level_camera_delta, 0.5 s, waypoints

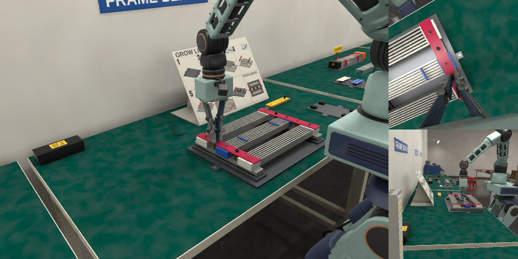R 45 423 843, 1 100 -3, -88 -1 -48, 8. Base. Camera 1302, -2 43 90, 100 5 0

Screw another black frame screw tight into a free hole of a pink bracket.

R498501503502637497492 B499500500
